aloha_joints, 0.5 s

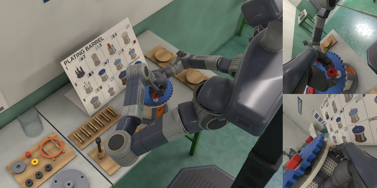R joints 33 23 -45 44 110 -74 -33, 457 -34 85, -39 91 -14, 92 39 0, 87, tips 15 -7 124, 20 94 126, 4 94 126, -13 94 122, -28 91 108. L joints 48 66 -94 105 89 -65 -49, 377 59 201, 7 1 -100, 18 98 3, 23, tips 15 -27 124, 24 -65 125, 6 -65 125, -10 -42 56, -22 -42 51. Torso joints 717. Base. Camera -102 819 1331, 37 -50 -78, -79 -61 2
[0.837, 1.151, -1.632, 1.837, 1.552, -1.139, -0.851, 0.24, 0.015, -0.027, 0.124, 0.024, -0.065, 0.125, 0.006, -0.065, 0.125, -0.010, -0.042, 0.056, -0.022, -0.042, 0.051, 0.581, 0.398, -0.791, 0.762, 1.916, -1.289, -0.577, 0.90, 0.015, -0.007, 0.124, 0.020, 0.094, 0.126, 0.004, 0.094, 0.126, -0.013, 0.094, 0.122, -0.028, 0.091, 0.108, 0.717, 0.000, 0.000, 0.000]

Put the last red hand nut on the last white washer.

[0.764, 1.146, -1.581, 1.686, 1.706, -1.246, -0.876, 0.09, 0.016, -0.038, 0.122, 0.023, -0.058, 0.124, 0.006, -0.059, 0.123, -0.010, -0.042, 0.056, -0.021, -0.042, 0.051, 0.580, 0.399, -0.793, 0.762, 1.916, -1.292, -0.577, 0.75, 0.014, 0.021, 0.126, 0.020, 0.075, 0.127, 0.005, 0.087, 0.126, -0.012, 0.090, 0.122, -0.028, 0.092, 0.109, 0.717, 0.000, 0.000, 0.000]
